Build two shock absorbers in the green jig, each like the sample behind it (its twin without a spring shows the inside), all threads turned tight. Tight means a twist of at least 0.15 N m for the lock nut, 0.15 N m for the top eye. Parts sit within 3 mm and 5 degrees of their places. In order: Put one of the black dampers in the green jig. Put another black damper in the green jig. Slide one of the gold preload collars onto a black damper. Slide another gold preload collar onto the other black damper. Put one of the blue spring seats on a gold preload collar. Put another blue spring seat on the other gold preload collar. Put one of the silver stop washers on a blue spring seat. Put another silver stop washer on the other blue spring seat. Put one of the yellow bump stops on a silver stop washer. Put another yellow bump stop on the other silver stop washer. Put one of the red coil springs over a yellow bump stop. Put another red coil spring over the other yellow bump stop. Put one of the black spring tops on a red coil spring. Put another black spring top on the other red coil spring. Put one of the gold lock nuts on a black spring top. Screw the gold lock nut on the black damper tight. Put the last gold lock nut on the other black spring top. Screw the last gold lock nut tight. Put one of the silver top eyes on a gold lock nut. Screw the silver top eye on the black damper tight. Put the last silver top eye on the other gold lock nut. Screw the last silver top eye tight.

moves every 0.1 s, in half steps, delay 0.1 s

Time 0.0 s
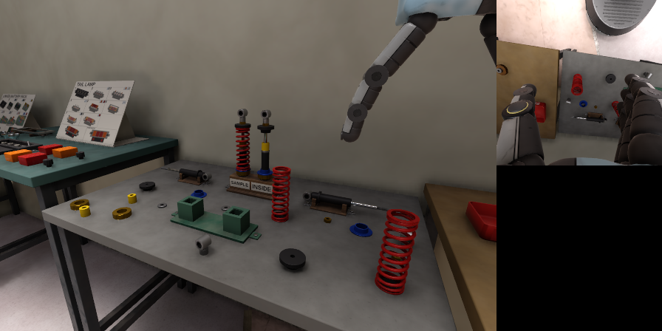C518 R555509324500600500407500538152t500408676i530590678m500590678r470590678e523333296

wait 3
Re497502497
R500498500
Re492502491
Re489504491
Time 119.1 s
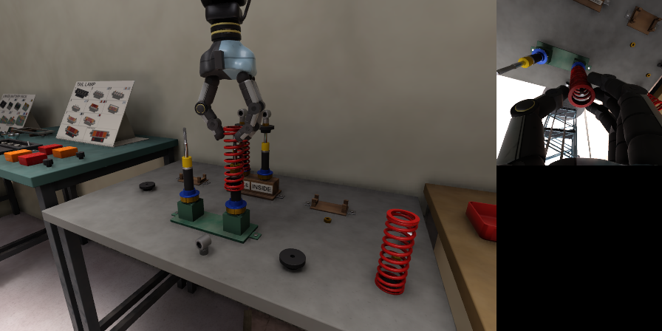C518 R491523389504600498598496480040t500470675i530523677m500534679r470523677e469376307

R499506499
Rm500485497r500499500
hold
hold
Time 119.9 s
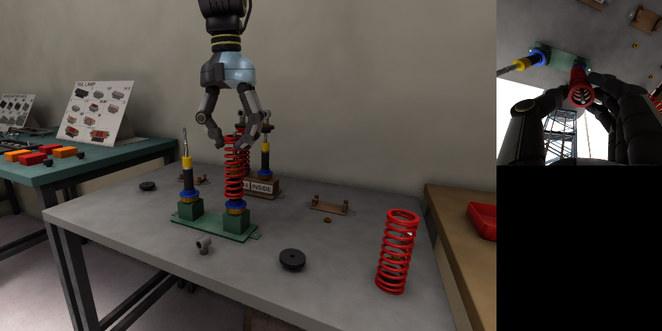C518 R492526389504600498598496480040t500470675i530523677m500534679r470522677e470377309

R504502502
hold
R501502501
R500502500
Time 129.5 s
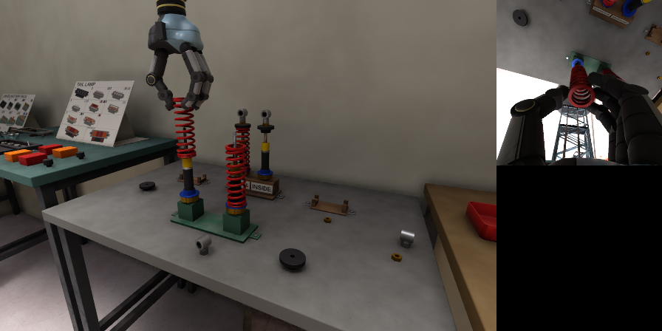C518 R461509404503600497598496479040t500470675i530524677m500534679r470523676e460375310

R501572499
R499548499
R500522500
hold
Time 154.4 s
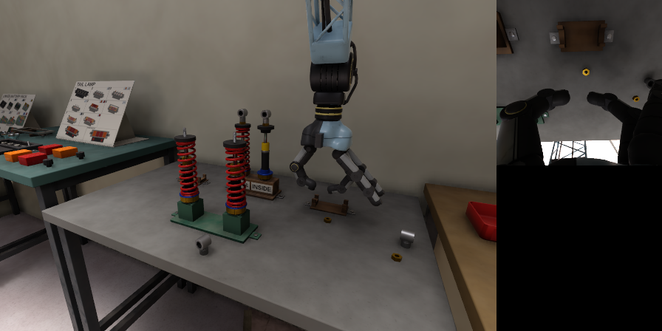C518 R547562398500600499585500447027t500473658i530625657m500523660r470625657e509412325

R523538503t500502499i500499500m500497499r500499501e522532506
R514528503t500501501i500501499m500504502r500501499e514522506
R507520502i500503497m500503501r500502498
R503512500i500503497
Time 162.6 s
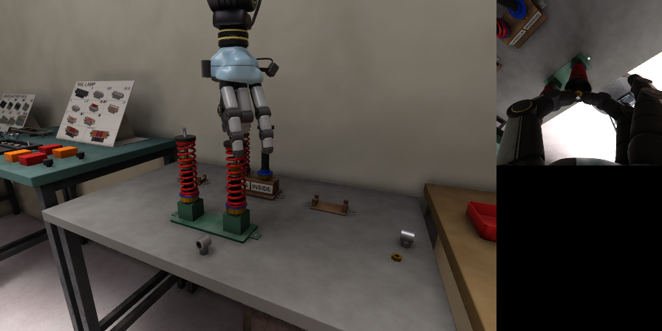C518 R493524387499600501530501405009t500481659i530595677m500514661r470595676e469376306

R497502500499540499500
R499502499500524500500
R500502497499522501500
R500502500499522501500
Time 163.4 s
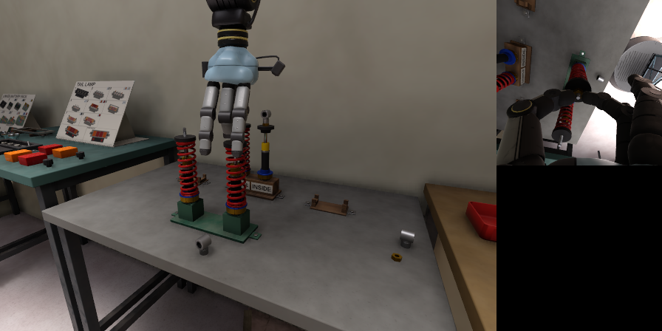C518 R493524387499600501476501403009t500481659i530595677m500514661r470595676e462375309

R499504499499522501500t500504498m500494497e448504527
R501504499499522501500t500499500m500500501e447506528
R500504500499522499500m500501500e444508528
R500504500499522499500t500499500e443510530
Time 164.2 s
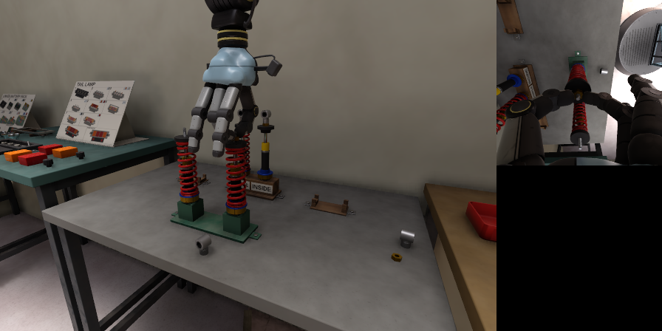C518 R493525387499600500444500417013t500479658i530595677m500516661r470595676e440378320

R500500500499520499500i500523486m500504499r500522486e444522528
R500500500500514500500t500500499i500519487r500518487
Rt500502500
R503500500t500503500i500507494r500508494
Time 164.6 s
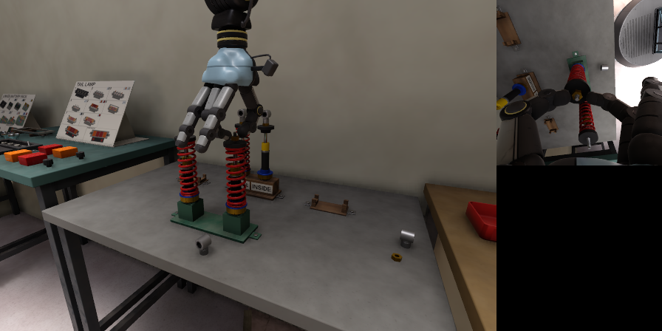C518 R492525387499600500433500426025t500473658i530617664m500522660r470616664e430382325

Ri500504496r500505496
Ri500503497
Ri500503497
R500500500500478500500i500505496
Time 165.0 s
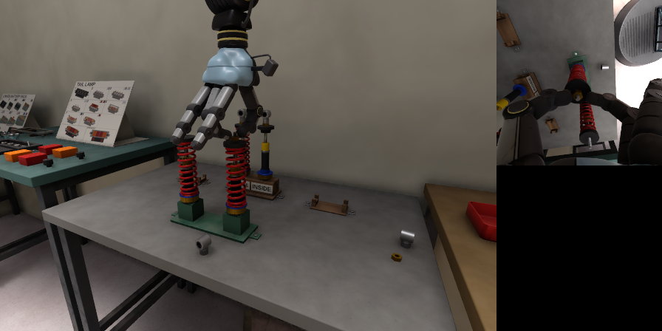C518 R493525387499600500433500426022t500476658i530621660m500522660r470624658e430382325

R500500500500438500500
R501498499500410500500i500503497
R501498499500404500500
R500500500501404501500
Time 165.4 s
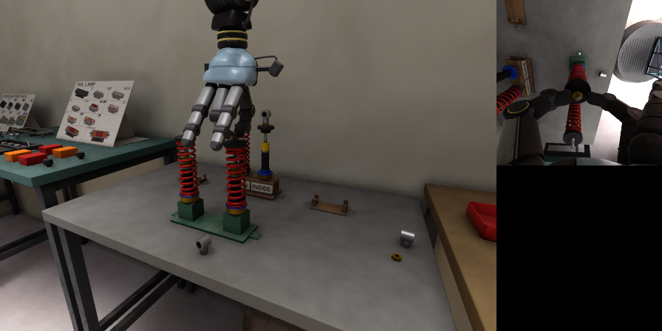C518 R493525387500600500467500406022t500476658i530625657m500522660r470624657e434380322

R501500501501402501500
R503498500500404500500
R500498500500406500500
R500500500499408501500
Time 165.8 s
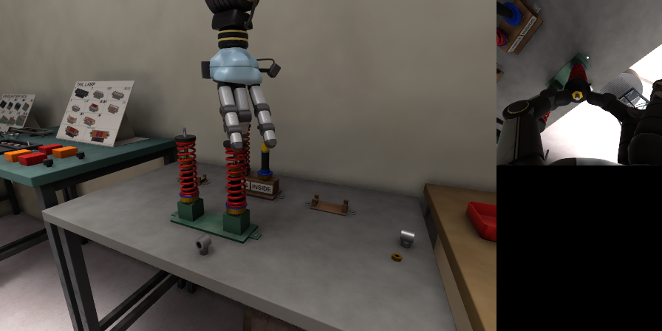C518 R493525387500600500538500408022t500476658i530625657m500522660r470624657e442378319

R503500500499408501500
R501500501501408501500
R499500501501408501500
R500500500500408500500
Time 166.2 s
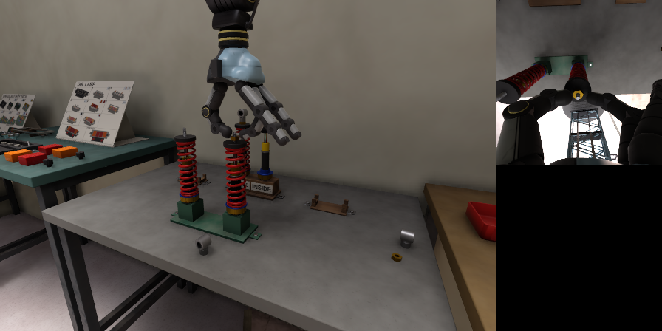C518 R493525387500600500589500454022t500476658i530625657m500522660r470624657e449377316

R501500501500408500500
R500500500501408501500
R500498500500408503500
R500498500499408501500
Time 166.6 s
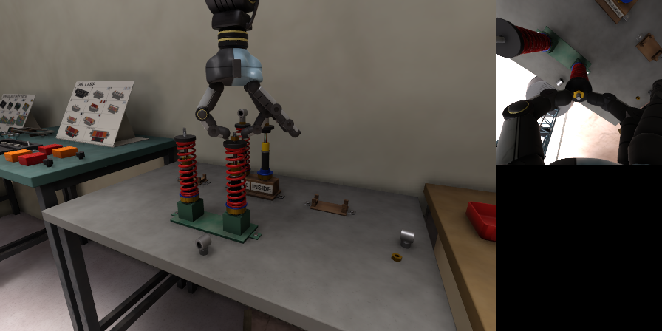C518 R493525388500600500597500523022t500476658i530625657m500522660r470624657e455376313

R500500503500408500500
R499500501500408500500
R500500500500408500500
R500500500500408500500m500499500
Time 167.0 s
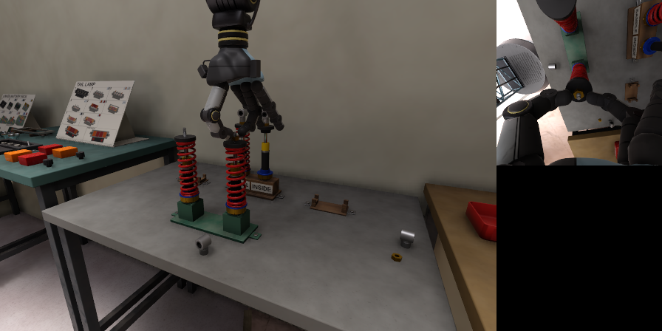C518 R493525388500600500560500580022t500476658i530625657m500522660r470624657e461376311

R500500500501408501500t500505499m500496500
R500500500500408503500m500495500
R500500500500408500500t500505500m500495500
R499500499500410500500m500495500
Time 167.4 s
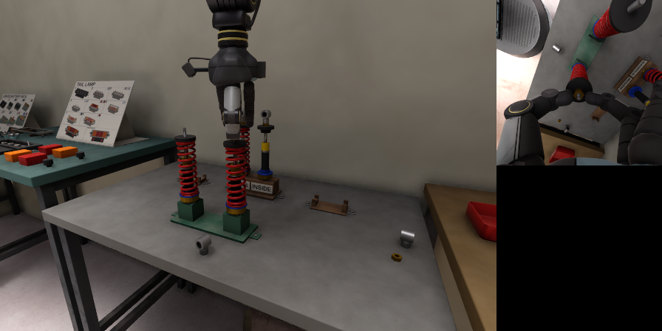C518 R493525388499600500494500600016t500479658i530625657m500519660r470624657e467376308

R499500499500430500500t500498500m500495500
R499500501500464500500m500495500
R500500503500512500500t500501499i500499501m500498499
R500500503500560500500t500503499i500496504m500497498r500497503
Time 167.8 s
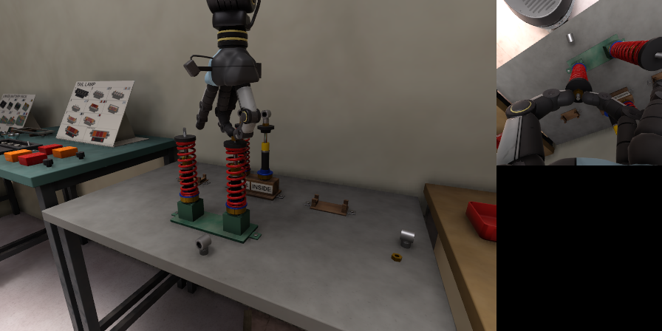C518 R493525388500600500447500585011t500480658i530625657m500514660r470624657e471377306

R501500501500588500500t500505498i500493506m500496497r500495504
R503500500500594500500t500505498m500494497r500495504
R503500500500594500500m500493497r500496504
R501500499500594500500t500506498i500495504m500492496r500494505
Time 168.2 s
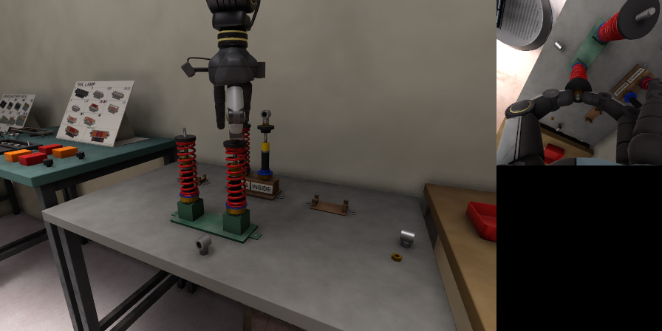C518 R493525388500600500500500600011t500480658i530619662m500514660r470620661e466376309

R501500499500594500500t500506497i500494504m500491495r500493505
R503500497500592500500t500507497i500494504r500495504
R503502497500592500500i500495503m500490494r500497502
R501502499500594500500t500508496i500494504m500489494r500496503
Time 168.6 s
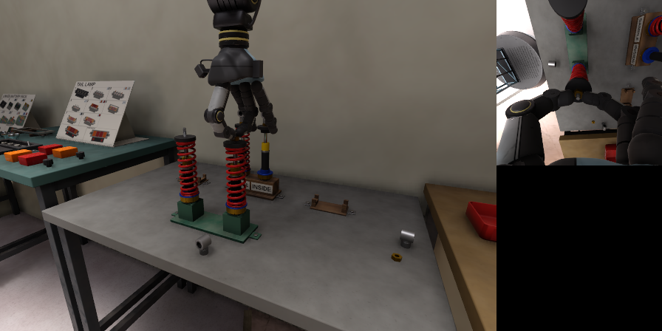C518 R493525388499600500565500576011t500480658i530612667m500514660r470613666e460376311

R500502497499594499500
R502502496499592499500i500494503m500487493
R502502496499592499500t500509495i500495503r500498501
R502502496501594499500i500496502m500486492r500498501
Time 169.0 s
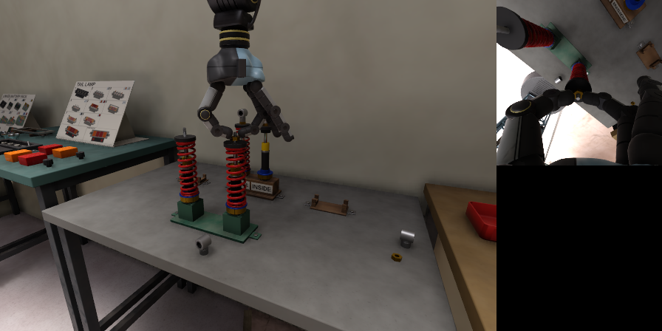C518 R493525388499600500599501516011t500480658i530606670m500515660r470610669e454376314

R500502497501594499500t500510495i500496502m500485491r500497501
R500502497499592499500i500496502m500484491r500496502
R499502499499592499500t500511494i500496502r500494503
R499502499499594499500i500496502m500483490r500493504
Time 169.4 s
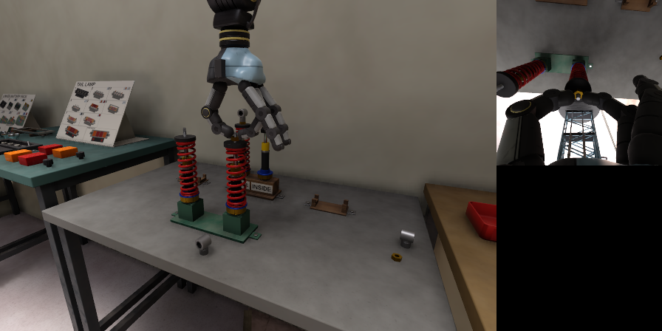C518 R494525387499600500586501448011t500480658i530601673m500515660r470606671e448377316

R497502497500594500500i500496502m500482489r500493504
R499502499500592500500r500494503
R499502499499592499500
R497502500499594499500i500498501r500497501
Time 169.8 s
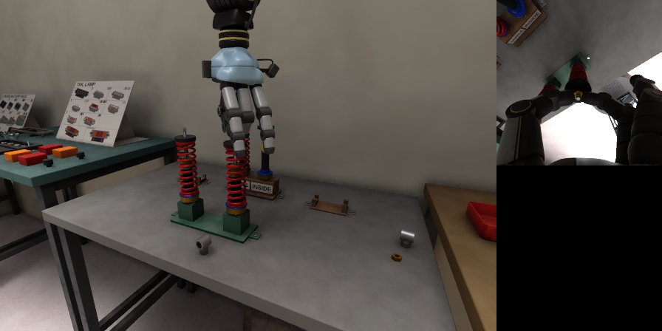C518 R493525387499600501532501405011t500481658i530597675m500515660r470598675e441378319

R497502500499594499500
R499502499499594499500t500506497i500499500m500491495
R500502500500596500500t500500499i500501500m500499500r500501500e466514519
R499502501500574500500t500499500m500501500
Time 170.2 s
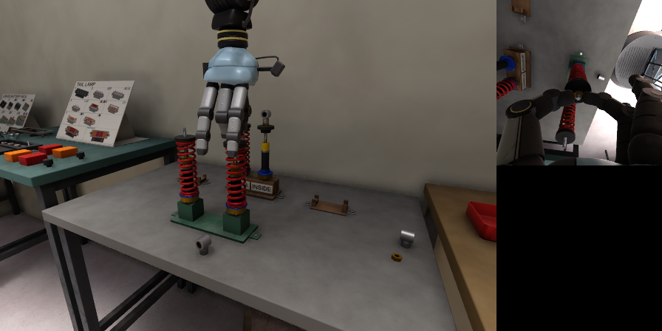C518 R493525387500600500462500408011t500480658i530595676m500515660r470595676e432381323

R501502501500536500500t500499500
Rt500499500m500502500
Rt500498500m500502500
Rt500494500i500502499m500506500r500502499
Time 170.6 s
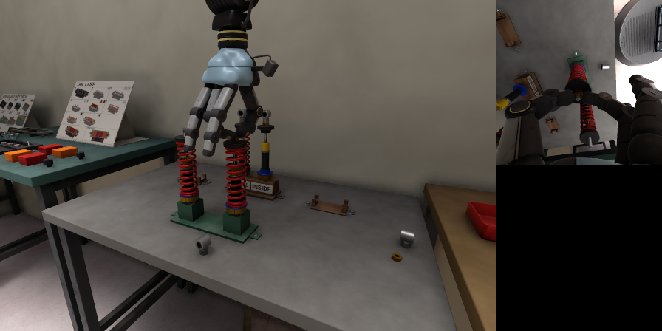C518 R493525387499600501433500426012t500479658i530597675m500515660r470597676e429382325

Ri500514492r500515491
Rt500498500i500520488r500517490
Ri500520487r500516490
R500498500500478500500i500513490r500515489
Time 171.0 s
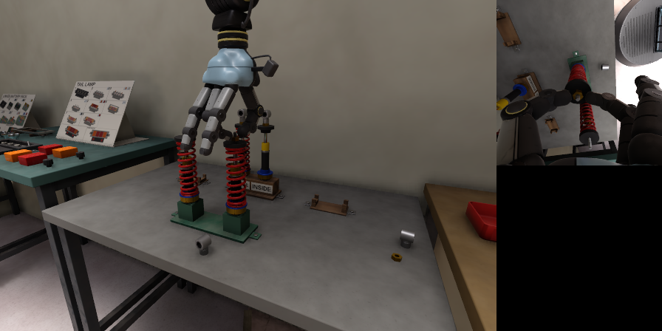C518 R493525387499600500433500426023t500475658i530609669m500521660r470608670e429382325

R500498500500440500500t500501500i500508493r500511491
R501500499500412500500i500505495r500508493
R501500499500402500500
R501500499500402500500i500502498r500502498
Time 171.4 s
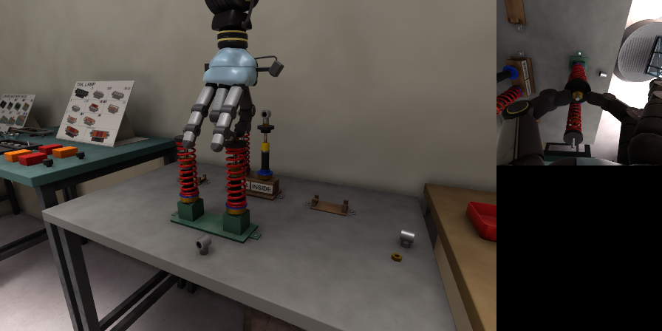C518 R493525387500600500466500406022t500476658i530622659m500521660r470622659e433381323

R501498501500402500500
R501498501500404500500
R500500500499406501500r500501500
R500500500500408503500
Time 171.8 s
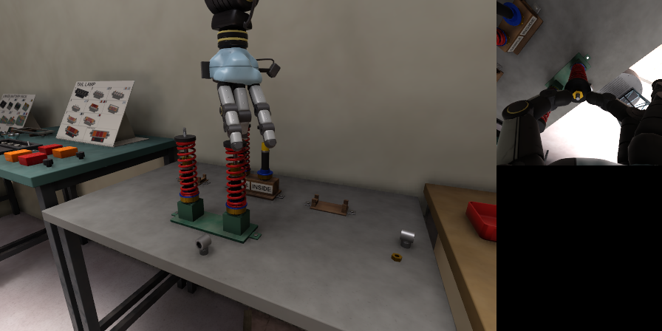C518 R493525387500600500538500408022t500476658i530624657m500521660r470624657e441378319

R501500501501408501500
R501498501501408501500
R500500500500408500500i500501500
R500500500500408500500
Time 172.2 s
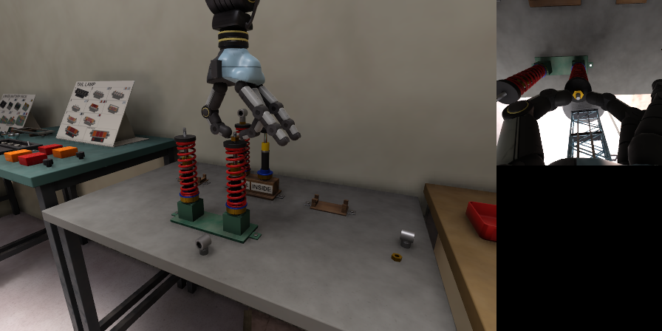C518 R493525387500600500589500454022t500476658i530624657m500521660r470625657e448377316

R500500500500408500500
R501498501501408501500
R501500501500408503500
R500500500499408501500
